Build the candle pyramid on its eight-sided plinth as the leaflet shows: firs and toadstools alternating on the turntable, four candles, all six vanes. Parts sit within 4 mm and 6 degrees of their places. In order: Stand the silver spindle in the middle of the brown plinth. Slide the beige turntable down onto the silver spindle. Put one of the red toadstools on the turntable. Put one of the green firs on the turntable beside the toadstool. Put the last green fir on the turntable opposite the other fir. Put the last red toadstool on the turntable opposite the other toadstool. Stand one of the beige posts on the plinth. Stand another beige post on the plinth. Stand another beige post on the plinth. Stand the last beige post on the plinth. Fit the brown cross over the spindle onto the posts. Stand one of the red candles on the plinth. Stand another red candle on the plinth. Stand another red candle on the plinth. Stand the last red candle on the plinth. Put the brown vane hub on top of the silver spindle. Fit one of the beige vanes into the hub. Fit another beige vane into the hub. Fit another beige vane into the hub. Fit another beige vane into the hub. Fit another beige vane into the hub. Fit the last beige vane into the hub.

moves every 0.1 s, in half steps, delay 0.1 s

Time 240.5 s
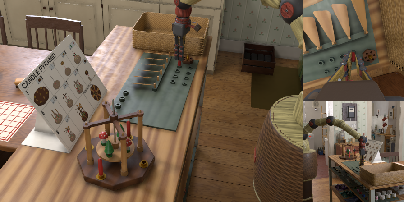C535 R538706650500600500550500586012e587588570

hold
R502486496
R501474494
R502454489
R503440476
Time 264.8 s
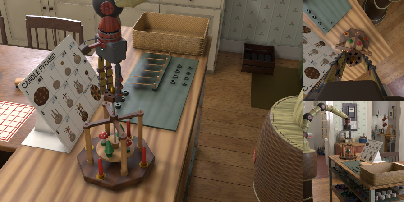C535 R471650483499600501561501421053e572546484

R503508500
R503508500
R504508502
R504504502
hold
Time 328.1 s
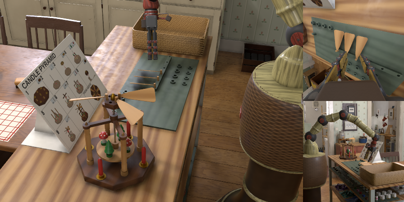C535 R504698633503591458503542591045e569574607

R503538508501508502500
R502520499
R503508498
hold
hold
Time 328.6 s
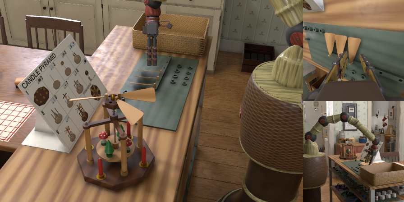C535 R504706635500591458508542591045e569579611

R500496497
hold
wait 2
R502496496
R501496494
R500496493
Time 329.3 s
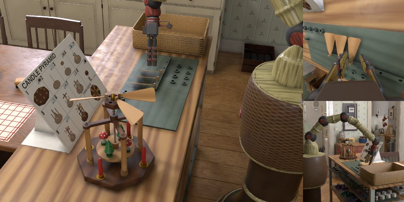C535 R504706635500591458508541591045e568579610

hold
hold
hold
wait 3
R503508493500502500500
R503518488
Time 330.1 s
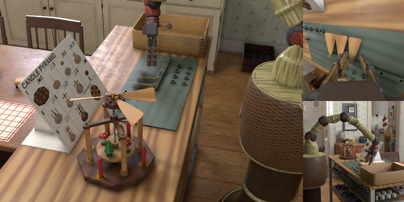C535 R503706635500591458508541591045e568579610

R502528482
R500528483502502499500
R502522486
R501510492
R501502494
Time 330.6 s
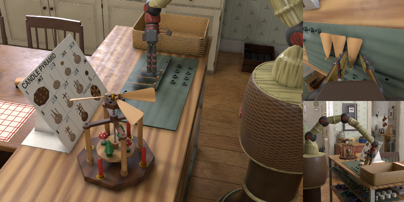C535 R503713632500591459510541591045e567582610

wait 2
R502496499500500500460
R502496499500500500460
R500496497500500500460
Re499516496
hold
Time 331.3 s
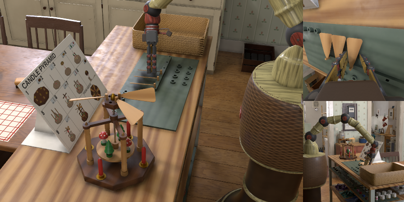C535 R503714631500591459510541591045e566583610

R503496498
R503496498501500502462
hold
hold
hold
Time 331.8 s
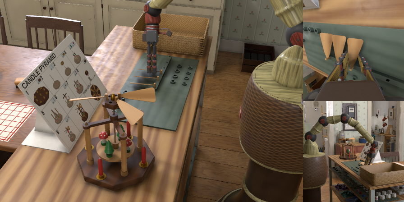C535 R503714631500591459509541591032e567582609

hold
R502498499500498500500
hold
hold
R503494498502498503500
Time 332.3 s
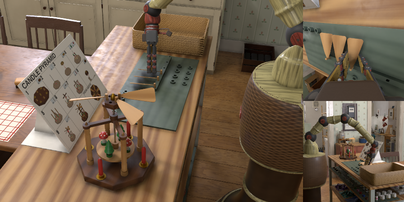C535 R503714631500591458509541591031e567583610

R504490495506498505500
R504486495506498505500
R504480495505498504500
R502470496502498503500
R500462497
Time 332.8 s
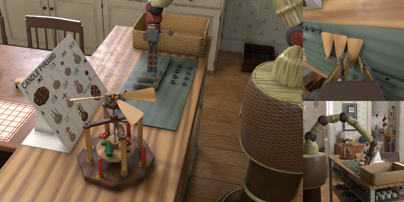C535 R504712631497592462507538592031e569579608

R500464497
R502474496
hold
hold
hold
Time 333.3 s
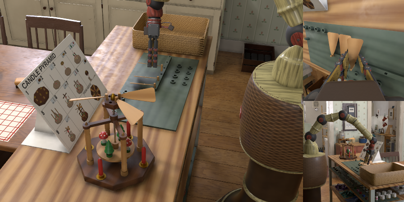C535 R504705630497592462506538592031e570575606

R502496499
hold
hold
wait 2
R500486497
R501472494500502500500
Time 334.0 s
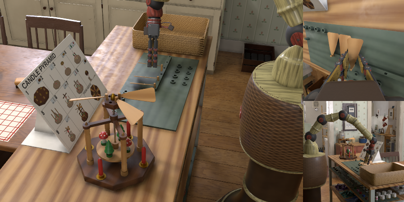C535 R504705631497592462506538592031e570575606

R499450488500504500500
R497436475500508500500
R493426449500518500500
R488424422500526500500
R483430404500532500500
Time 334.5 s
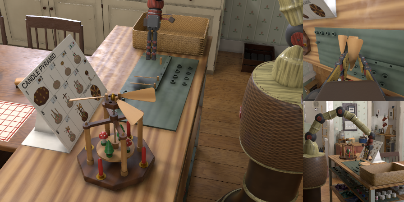C535 R503693625494592462513538592031e575565600

R480440396499536498500
R479448392497538500500
R479450392498538501500
R480452394498540501500
R480450394498540501500
